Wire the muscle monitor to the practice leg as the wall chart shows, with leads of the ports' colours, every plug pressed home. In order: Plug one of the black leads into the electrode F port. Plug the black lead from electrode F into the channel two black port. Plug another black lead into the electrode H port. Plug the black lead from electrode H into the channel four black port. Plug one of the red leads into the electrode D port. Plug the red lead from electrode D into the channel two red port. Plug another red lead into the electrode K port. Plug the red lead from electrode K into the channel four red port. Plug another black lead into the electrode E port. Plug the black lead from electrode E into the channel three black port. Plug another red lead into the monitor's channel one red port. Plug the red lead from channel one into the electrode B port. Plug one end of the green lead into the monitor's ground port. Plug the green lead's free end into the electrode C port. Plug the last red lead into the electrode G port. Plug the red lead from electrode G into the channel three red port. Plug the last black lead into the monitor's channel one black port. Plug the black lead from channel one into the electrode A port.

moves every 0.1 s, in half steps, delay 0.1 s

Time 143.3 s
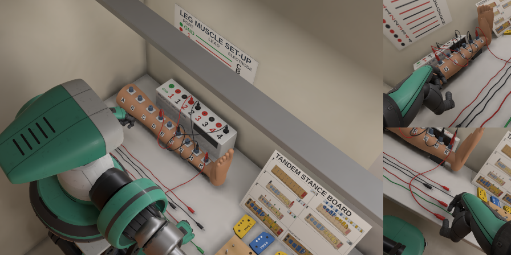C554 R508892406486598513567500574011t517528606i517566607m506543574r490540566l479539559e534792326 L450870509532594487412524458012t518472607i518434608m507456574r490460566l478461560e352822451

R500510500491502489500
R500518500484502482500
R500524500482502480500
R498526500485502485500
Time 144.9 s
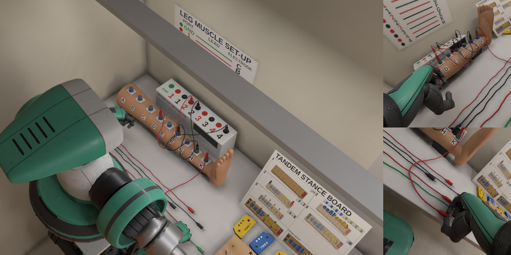C554 R508899406500600500569500573001t518534605i519557607m506543572r490540564l478539558e533802332 L450870509532594487412524458012t518472607i518434608m507456574r490460566l478461560e352822452

R503468506504500504500t500503499i501496499m500500497r500500497 L526486484494502495500
R506446521509500509500t500504498i501495498m500500497l501501498 L549476469491504491500
R509430535515500515500t500505498i501494498m500500497r500500497l500501498 L569466456487506489500
R513422555520502522500t500506498m500500497l500500498 L583460448483508486500
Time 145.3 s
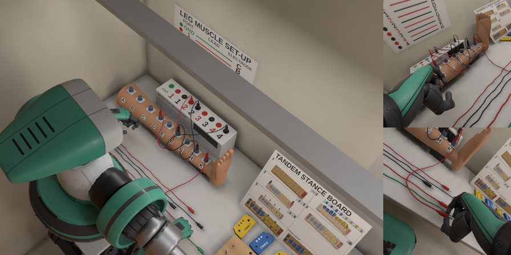C554 R508891409496600504569500573000t518535606i519556608m506543569r490540561l479540555e534798330 L457866505536591482413526459012t518472607i518434608m507456574r490460566l478461560e353824452

R517422572524502524500i501493497m500500497r500501497l500500498 L588458444483508486500
R518424582526500527500t500507497m500500497l500501498 L590460442483508484500
R518430586526500527500r500501498l500501498 L590460442481508484500e554534501
R517436592526502527500m500501498r500501498 L590464442481508484500e560534500
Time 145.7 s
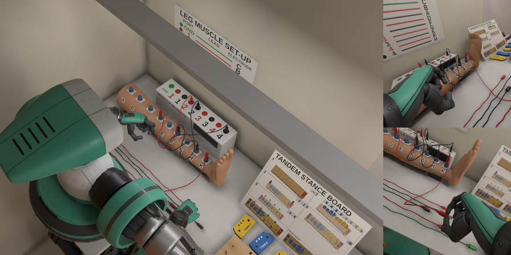C554 R511875424479596521569500572000t518535606i519556609m506543565r490541558l479541553e537790328 L476858493543585469413530461012t518472607i518434608m507456574r490460566l478461560e361829455

R517440594526502527500 L590466440483508484500e562532498
R517444596526502527500r499501499l500501499 L590470438483508484500e565530496
R515448598526500527500e518512540 L590474438481508484500e567528492
R510456599526500525500e517520548 L588482438483506484500e567524488
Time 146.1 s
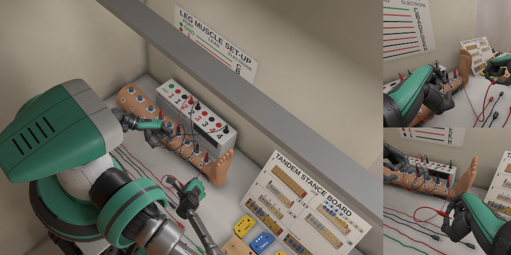C554 R514863444462585537570500571000t518535606i519556609m506544563r490542556l478541551e539790332 L494851480549575456414534462012t518472607i518434608m507456574r490460566l478461560e374836455

R507464593522502522500 L580492443485506487500e562518484
R503478573516502518500 L561500456489504489500
R502488546513502513500 L539504470493504493500
R500496522 L518504484496502496500
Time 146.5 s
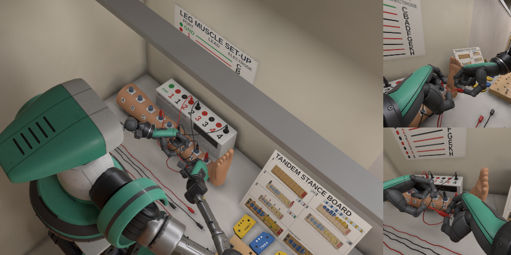C554 R515856461451573548570501571000t517535606i520556609m506544563r490542556l478542551e543795342 L509849469553566447416538462012t517472607i518434608m507456574r490460566l478461560e387840452

L505500494498500498500
hold
hold
hold
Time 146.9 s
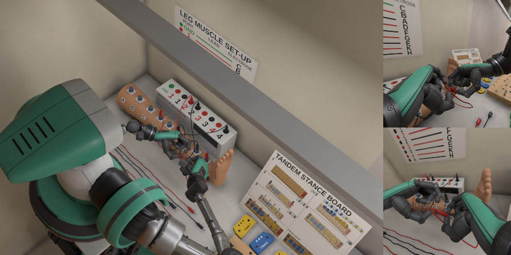C554 R515856463450571550571500571000t517535606i520556609m506544563r490542556l478542551e542796344 L510849467554565446416538462012t517472607i518434608m507456574r490460566l478461560e388840452

Rt501506498i500492495m500501499r500501499
Lt500499500
Rt502508497i502491494 L500500498500498502500
L503502494501492506500t500499499e496500496
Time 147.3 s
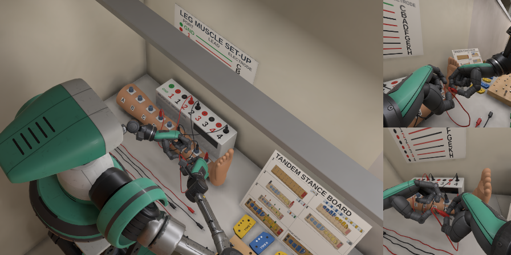C554 R515856463450571550571500571001t517535606i518556609m506545563r490543556l478542551e542796344 L510849468554565446416538462012t517472607i518434608m507456574r490460566l478461560e388840452

Rt501509496i502491494 L503504488503486510500e493500493
L506506484503482512500e493500487
L510510481503484510500e497500492
L514514481e502500498
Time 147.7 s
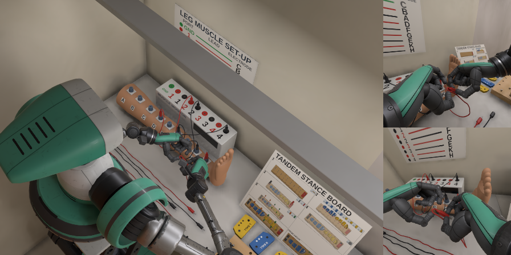C554 R515856463450571550571500571001t518535606i519556608m506545562r490543556l478542551e542796343 L511851466554569452417533454011t517471606i518434608m507456574r490460566l478461560e387840450

L515516487t501496501i500505500e504500502
L513514491e503500506
L507508495i500505500e501500508
Lt500501500i501505500e499500506
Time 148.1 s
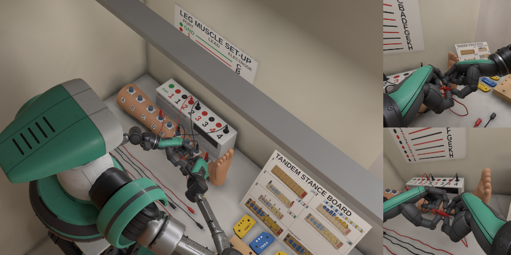C554 R515856463450571550571500571001t518535606i519556608m506545562r490543556l478542551e542796344 L514854463554570454418532453006t518469606i518438608m507456574r490460566l478461560e388840451

Lt500503500i501505500
L500500500i501505500
Rt500505498i500495498 L500500500i501505500
R500498502t500501500i500499500 L500498500i500505500
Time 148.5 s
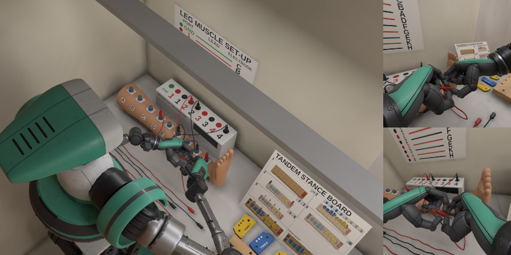C554 R514856463450571550571500571001t518535606i519556608m506545562r490543556l478542551e542796344 L514854463554570454418532453006t518471606i519444608m507456574r490460566l478461560e388840451

R500496502t500499500i500501500 Lt500499500i500501499
Rt501498500i501502500 Lt500495498i500504497m500500499r500499499l501499499
R504494496t501498499i500503499 Lt500492497i501506496m500500497r500500497l501500497
R511484487t501497500i500503500 Lt501491496i502508495l501500497
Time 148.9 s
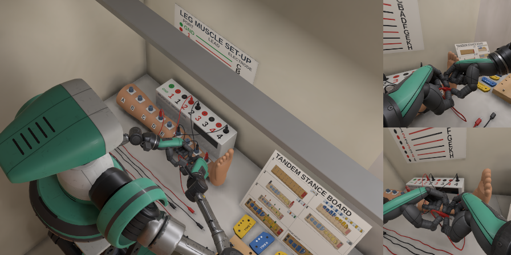C554 R514856463450571550571500571003t517533607i519558609m506545562r490543556l478542551e542796344 L514854463554570454418532453003t518469606i519446608m507456573r490460565l479461559e388840451

R518476482t500493500i499509499m500499504r500499504l501498502 Lt501492497i502509495m500500497r500500497l501500497
R520474480t500495500i499508499m500498507l501498503 Lt501492496i502510494m500500497r500500497l501500497
R515480485t500498500i499505500m500498507r500498507l501498506 Lt500492496i501511494m500500497r500500497
R507490493i499500500m500500506 Lt500492496m500500497r500500497l500500498
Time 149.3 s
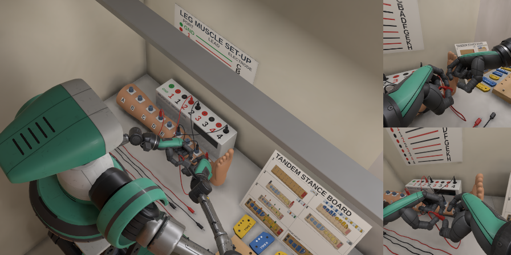C554 R518851460450571550571500571013t518527606i518566608m506544568r490542559l479540553e543792340 L514854463554571454418532453001t519466606i522445609m507456569r490460561l479461555e388840451

R500496498m500500505r500501503l500499503
Rr500500502l500500502 Li502512493m500500497r500499497l500499498
Rr500500502l500500502
R500504498 L502492502t501486492i502516489m500500497l500499499
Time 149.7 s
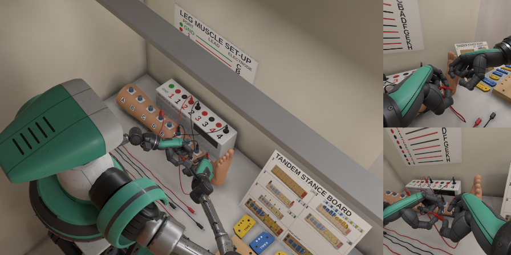C554 R518850459450571550571500571012t518528607i517566608m506543573r490541564l478539558e543790339 L514854463554570454418532453001t518466607i521445609m507456566r490460558l479460553e388840451

R497510494r500499501 L505480507500498502500t502480487i502521484m500499498r500498499l500499499
R489522489r500499501 L512460517500496502500t502479486i502522483e518502518
R478538480 L523440534502494504500t503478486m500499499l500499499e532502539
R472550473 L533436553503490508500i505523482m500500499r499499499e551498559
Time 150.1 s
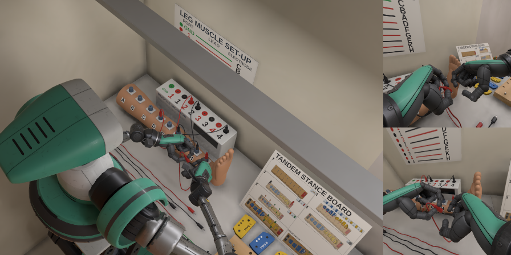C554 R517854458450571550571500571011t518528607i517566608m506543574r490540566l478539559e542791338 L516848465554571455418531451001t517466607i519445610m507455564r490458557l478459552e390840452

R471554471 L543446573505486515500e566494565
R474548473 L550464581506480519500e574486567
R482534482 L554484586508476521500e574480565
R489520489 L552498581508474523500e568474565
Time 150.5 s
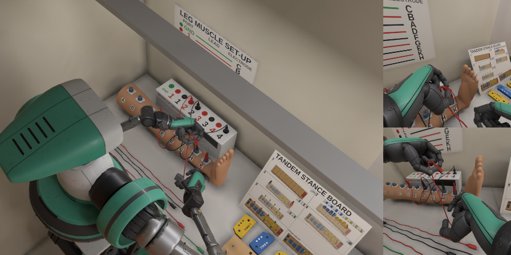C554 R511864452450571550571500571011t518528607i517566608m506543574r490540566l478539559e539797335 L525839480551578463421524443001t516466607i519445610m507455563r490457556l478459551e402839465

L547508575510472525500e565472555
L542514568510470525500e562468548
L538516560510470525500e558462548
L535518554510470525500e557456552
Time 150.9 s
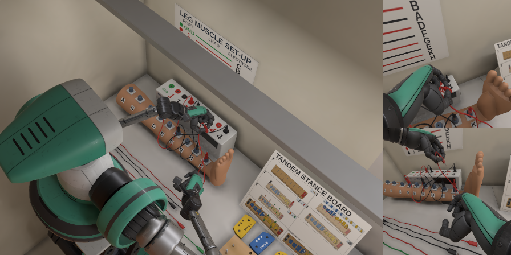C554 R510865451450571550571500571011t518528607i517566608m506543574r490540566l478539559e538798335 L534842495542588477430515430001t516466607i519445610m507455563r490457556l478459551e415833477

L533520549509470527500e558452548
L530522547509470527500e560448540
L530518545510470525500e566450523
L528520543510472525500
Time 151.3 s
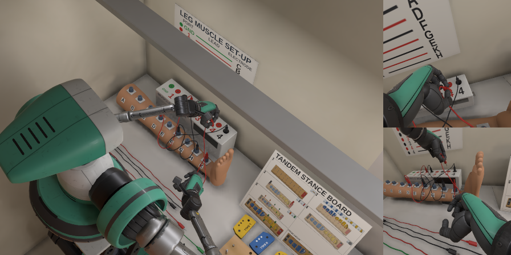C554 R510865451450571550571500571011t518528607i517566608m506543574r490540566l478539559e538798335 L540847506528595490444508417001t516466607i519445610m507455563r490457556l478459551e428824486

L529522537509472527500
L527524533509472527500
L525524531510472525500e580442482
L524526526510474523500e576432483
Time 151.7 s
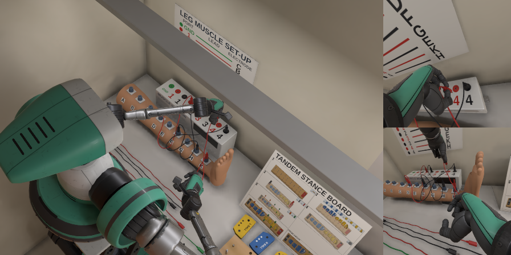C554 R510865451450571550571500571011t518528607i517566608m506543574r490540566l478539559e538798335 L545851515511599501461505408001t516466607i519445610m507455563r490457556l478459551e443814485

L518528522508478521500e571432477
L511526515505484515500e557446473
L503520508503490508500e532466481
L502510504
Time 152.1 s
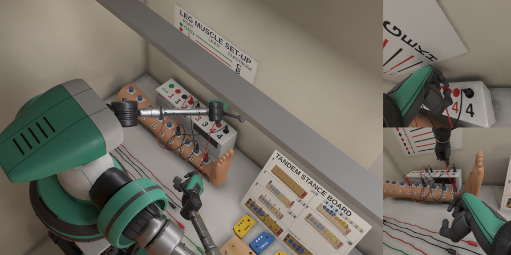C554 R511865451450571550571500571011t518528607i517566608m506543574r490540566l478539559e538798335 L548857519498600506473505404001t516466607i519445610m507455563r490457556l478459551e457802480

L498506500
hold
hold
hold
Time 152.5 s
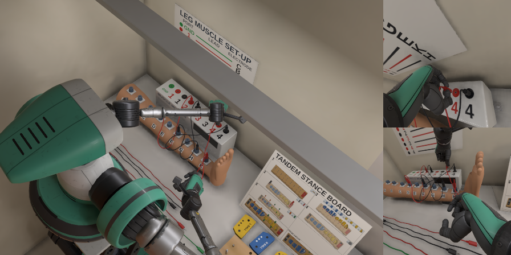C554 R510865451450571550571500571011t518528607i517566608m506543574r490540566l478539559e538798335 L548858519497600507474506404001t516466607i519445610m507455563r490457556l478459551e458800479

L502504498499500490500t504476484i506525479
L505508494500500482500t504475483i506525478e471520525
L500512496499500486500i506526478e475512526
L500510500e491498513
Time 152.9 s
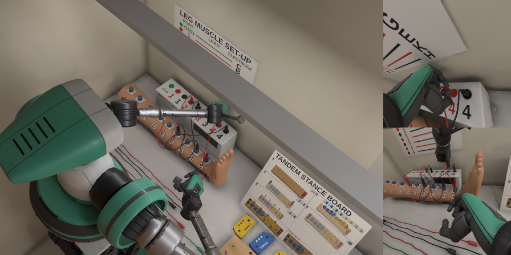C554 R511865451450571550571500571011t518528607i517566608m506543574r490540566l478539559e538798335 L549859518505600507475508404001t516466607i519445610m507455563r490457556l478459551e456802481

L500506502498500498500e497496506
L500506502e497496506
L498506502e497496506
L498506504e500496504
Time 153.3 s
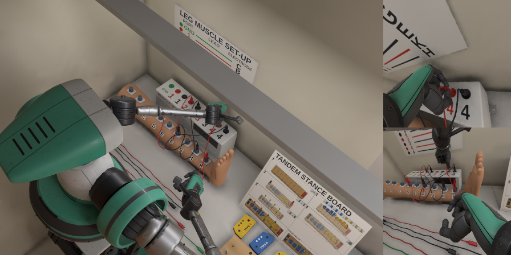C554 R511865451450571550571500571011t518528607i517566608m506543574r490540566l478539559e538798335 L549861519506600506475507404001t516466607i519445610m507455563r490457556l478459551e455802483

L498506502e502494502
L500510500e502494500
L500512500e504496498
L500516500e502498498
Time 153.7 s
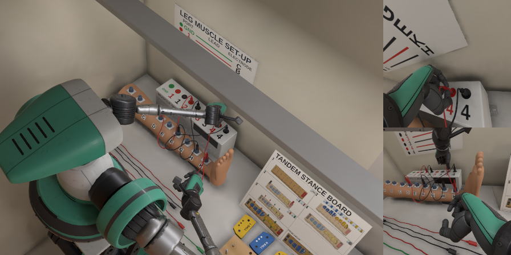C554 R510865451450571550571500571011t518528607i517566608m506543574r490540566l478539559e538798335 L548862519506600506475507404001t516466607i519445610m507455563r490457556l478459551e455800484

hold
hold
hold
L500514500
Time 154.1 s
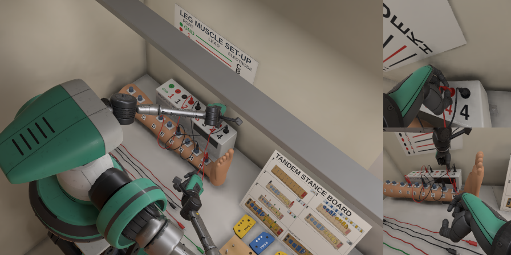C554 R510865451450571550571500571011t518528607i517566608m506543574r490540566l478539559e538798335 L548863519506600506475507404001t516466607i519445610m507455563r490457556l478459551e455800484

L500518500
L500524500e507496493
L500528500e507496493
L500530502e507498491
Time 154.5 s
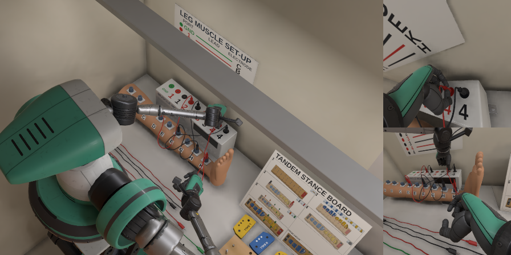C554 R510865451450571550571500571011t518528607i517566608m506543574r490540566l478539559e538798335 L549864519506600506475508404001t516465606i519445610m507455563r490457556l478459551e456800483

L500534502e507502489
L500532502
L500526502
L500518502
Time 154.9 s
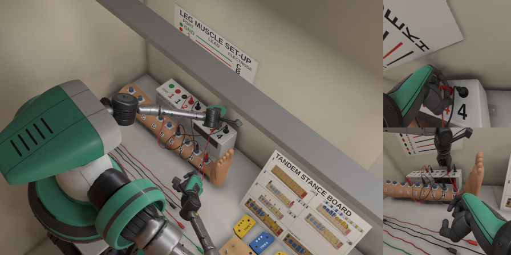C554 R510865451450571550571500571011t518528607i517566608m506543574r490540566l478539559e538798335 L549865519507600507475508404001t515465606i519444610m507455563r490457556l478459551e457798483

L500512502
L500510502
hold
hold
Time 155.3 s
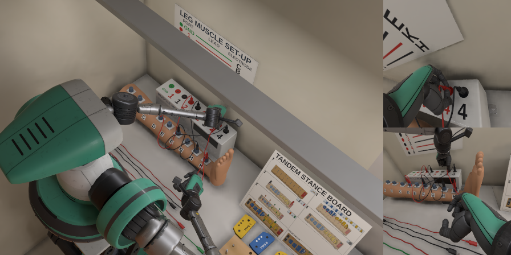C554 R510865451450571550571500571011t518528607i517566608m506543574r490540566l478539559e538798335 L549865519506600506475507404001t515465606i519444610m507455563r490457556l478459551e456799484

L500508502i506525479e502494500
Lt504482490i504519485m500501502r500501502l500501501e504490502
Lt503495498i501503494m500500506r500501504l501501503
L500506502t502505501i499491497m499501510r500502508l501502507
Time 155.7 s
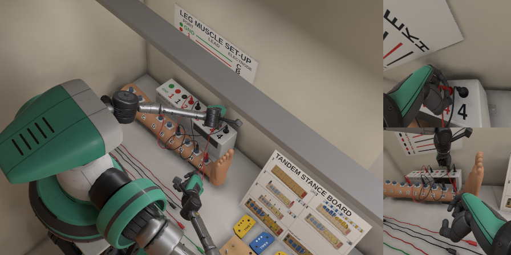C554 R510865451450571550571500571011t518528607i517566608m506543574r490540566l478539559e538798335 L549865519506600506475507404000t515465606i519444610m507456564r490458557l478459552e456797484

L500494502t502507502i498490498m499501509
L498476500t501508502i498489500m500500504r500501505
L493452493500504500500t500504500i499496501m500500504l500500502
L483432486500510500500t500500499i500498500m500500501
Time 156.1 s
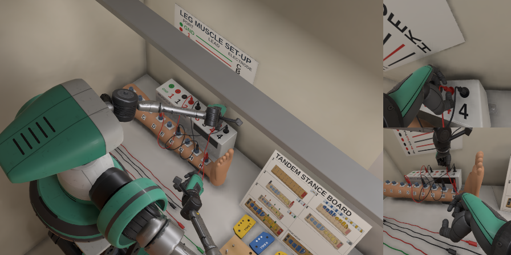C554 R511865451450571550571500571011t518528607i517566608m506543574r490540566l478539559e538798335 L548863518506600506475507404012t517472608i517434607m506456574r490460565l479461558e456797486

L467428471498518498500r500500501
L450436455496528498500i500501500
L433446443494534497500e408496573
L426454437494538497500e407496563
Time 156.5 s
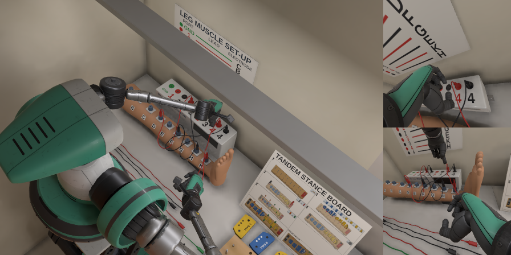C554 R511865451450571550571500571011t518528607i517566608m506543574r490540566l478539559e538798335 L541849512509600504461507408012t517472607i517434608m506457575r490460566l478461559e444796498

L420464434494540497500e406496553
L418472432494542497500e405494545
L416480434494542497500e406494537
L414488435494540497500e407494529
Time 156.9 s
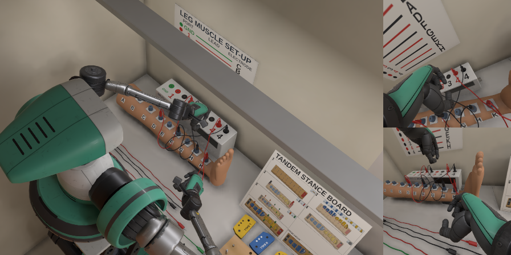C554 R510865451450571550571500571011t518528607i517566608m506543574r490540566l478539559e538798335 L525842498512599498437506422012t517472607i517434608m506457575r490460566l478461559e426795510

L412498437492540497500e404496521
L412510437492540497500e406496513
L419528444494540497500e411498505
L430540451494538497500e422498500
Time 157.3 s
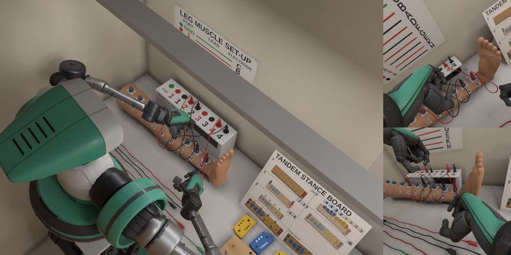C554 R510865451450571550571500571011t518528607i517566608m506543574r490540566l478539559e538798335 L508842486513599491419505442012t517472607i517434608m506457575r490460566l478461559e407794514

L451538467496528498500
L472530481496518500500
L489518491498510500500
hold
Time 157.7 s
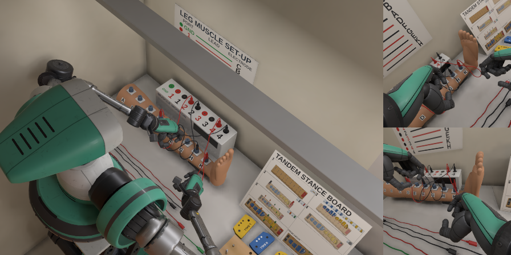C554 R510865451450571550571500571011t518528607i517566608m506543574r490540566l478539559e538798335 L499849480512598487410505457012t517472607i517434608m506457575r490460566l478461559e395794514

hold
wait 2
L502496498
L506494497500502498500
L511488493500504496500e503514494
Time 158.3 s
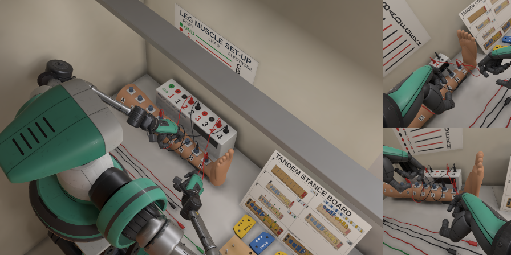C554 R510865451450571550571500571011t518528607i517566608m506543574r490540566l478539559e538798335 L499849479512598486409505458012t517472607i517434608m506457575r490460566l478461559e394794514

L515484491498506496500e501524490
L519480490498506496500e503530488
L521474492499508494500e503530486
L523470492499508492500e502534484
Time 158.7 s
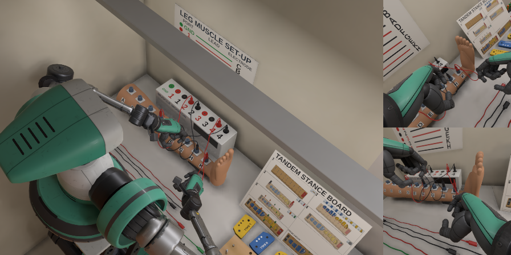C554 R510865451450571550571500571011t518528607i517566608m506543574r490540566l478539559e538798335 L502846477515598485408508462012t517472607i517434608m506457575r490460566l478461559e395798513

L522468496499508490500e500540480
L522466502499506488500e498544476
L519464510499506488500e497548470
L516462520499504488500e493550465
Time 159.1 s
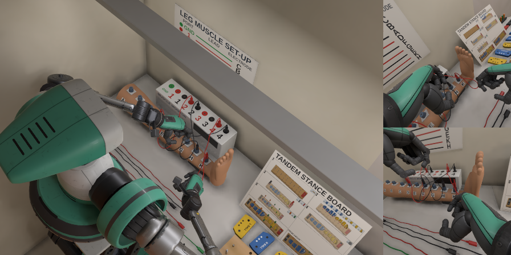C554 R510865451450571550571500571011t518528607i517566608m506543574r490540566l478539559e538798335 L507839477521596483407514466012t517472607i517434608m506457575r490460566l478461559e395806509

L509466529497502488500e490554459
L500472542497498490500e484554454
L491480555499496490500e481554448
L479488568501492492500e475552443
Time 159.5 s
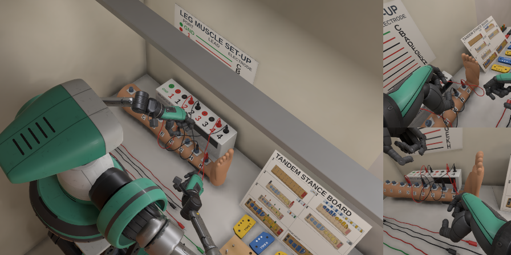C554 R510865451450571550571500571011t518528607i517566608m506543574r490540566l478539559e538798335 L509832484528594482408521467012t517472607i517434608m506457575r490460566l478461559e393816501

L464500579501490494500e470550437
L447512589500486496500e466546434
L431524594502484498500e461542430
L414536596502482502500e459536428
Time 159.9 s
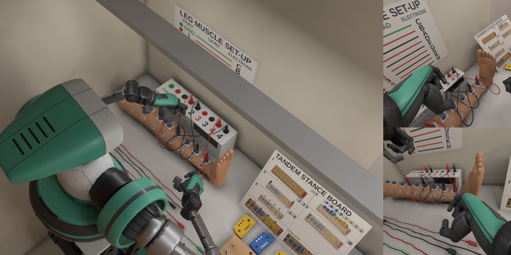C554 R511865451450571550571500571011t518528607i517566608m506543574r490540566l478539559e538798335 L501833501533593484412525460012t517472607i517434608m506457575r490460566l478461559e387826489

L396546594503482506500e457528425
L381556589503480510500e455520423
L367562582503480512500e455514423
L356564572504480517500e455508425
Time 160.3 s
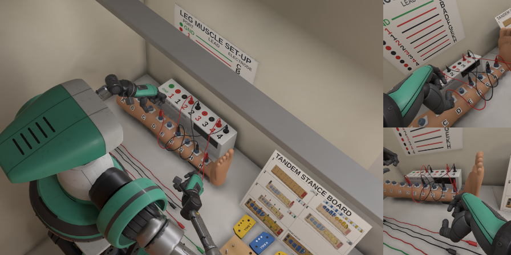C554 R510865451450571550571500571011t518528607i517566608m506543574r490540566l478539559e538798335 L479843520531594489417522449012t517472607i517434608m506457575r490460566l478461559e378832474

L348562560504480518500e457502429
L345558547504482520500e456498431
L346552533504484520500e460492438
L353544524504486522500e463488442
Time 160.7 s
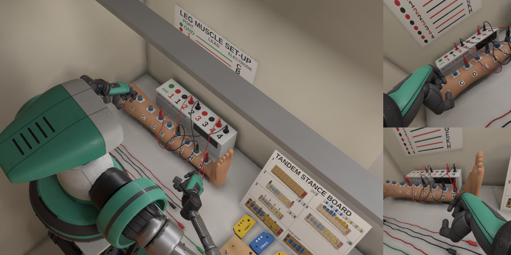C554 R510865451450571550571500571011t518528607i517566608m506543574r490540566l478539559e538798335 L448855532521598496422514439012t517472607i517434608m506457575r490460566l478461559e369833459

L362536515504488522500e469486449
L375528508502490520500e472486455
L391522501502490516500e476486461
L412516499501492514500e481488470
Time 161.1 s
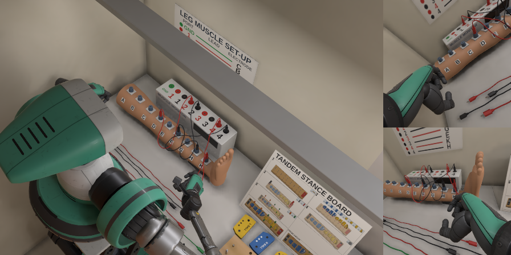C554 R510865451450571550571500571011t518528607i517566608m506543574r490540566l478539559e538798335 L419863535507600499426505433012t517472607i517434608m506457575r490460566l478461559e362830447

L434510500501494512500e486490479
L456506500e491492487
L476502498500498504500e495496493
hold
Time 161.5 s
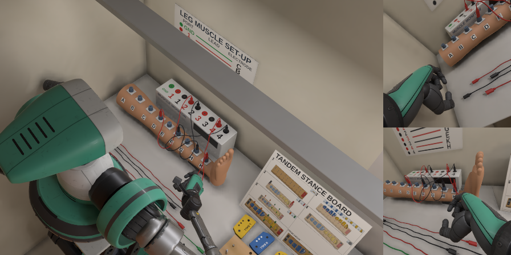C554 R510865451450571550571500571011t518528607i517566608m506543574r490540566l478539559e538798335 L406865535501600500428501430012t517472607i517434608m506457575r490460566l478461559e359828442

L500500500500500502500
hold
hold
L502512500
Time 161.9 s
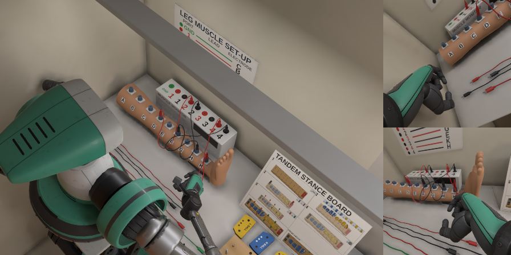C554 R510865451450571550571500571011t518528607i517566608m506543574r490540566l478539559e538798335 L406865535500600500429500430012t517472607i517434608m506457575r490460566l478461559e358828442

L500530500
L500560500
L500584502
L502598502
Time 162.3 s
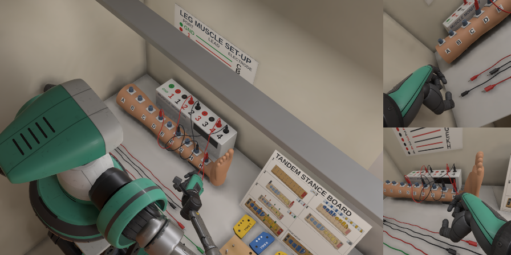C554 R510865451450571550571500571011t518528607i517566608m506543574r490540566l478539559e538798335 L406873535500600499428500430012t517472607i517434608m506457575r490460566l478461559e359828441

L502594500502500500500
L500574498
L500546500
L500522500
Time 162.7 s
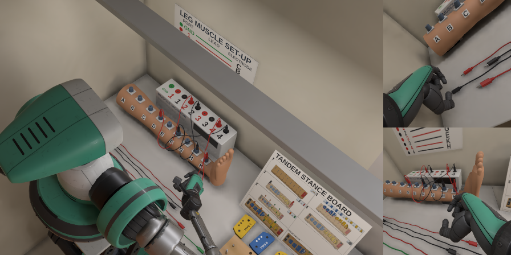C554 R510865451450571550571500571011t518528607i517566608m506543574r490540566l478539559e538798335 L406890535500600500428500430012t517472607i517434608m506457575r490460566l478461559e363831441

hold
hold
hold
hold
L498504500
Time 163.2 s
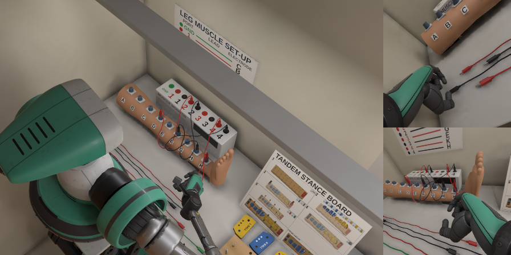C554 R510865451450571550571500571011t518528607i517566608m506543574r490540566l478539559e538798335 L406892535500600500429500430012t517472607i517434608m506457575r490460566l478461559e363831441

L498512502
L498522502500498500500
L498530502
L498528500500498500500
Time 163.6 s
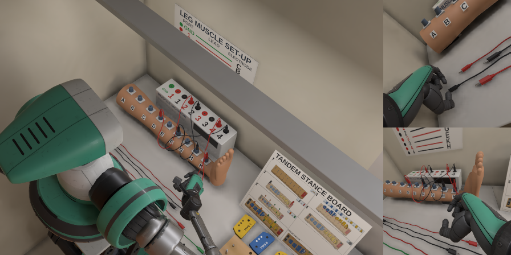C554 R510865451450571550571500571011t518528607i517566608m506543574r490540566l478539559e538798335 L406895535500600500429500429012t517472607i517434608m506457575r490460566l478461559e364831441

L500522500t500498500i500503500
L500514500t500496500i501505500
L500508500i501505500
L500502500t500497500i501505500
